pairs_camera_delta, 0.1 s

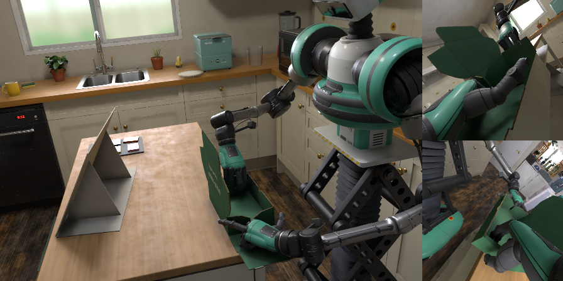R 88 146 1221, 3 90 44, 29 41 -86, 26, tips 15 26 124, 24 67 125, 7 67 125, -10 40 62, -21 39 57. L 104 294 1026, -37 63 68, 68 68 -26, 0, tips 118 -38 42, 21 -44 62, 7 -45 60, -16 -143 100, -24 -37 54. Base. Camera 1516, -8 -92 -39

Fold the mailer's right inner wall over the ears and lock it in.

R: position x=-3 y=-15 z=-5 rotation rx=+0.6 ry=+0.9 rz=-1.0 grip=+1 thumb thumb_x=+0 thumb_y=+0 thumb_z=+0 index index_x=+0 index_y=+0 index_z=+0 middle middle_x=+0 middle_y=+0 middle_z=+0 ring ring_x=+0 ring_y=+1 ring_z=+8 little little_x=+0 little_y=+0 little_z=+2 | L: position x=+1 y=+10 z=+7 rotation rx=+0.5 ry=+0.2 rz=-0.1 thumb thumb_x=+0 thumb_y=+0 thumb_z=+0 index index_x=+0 index_y=+0 index_z=+1 middle middle_x=-2 middle_y=+3 middle_z=+3 ring ring_x=-4 ring_y=+0 ring_z=+0 little little_x=+0 little_y=-1 little_z=+1 | base forward=+0 left=+0 turn_left=+0.0
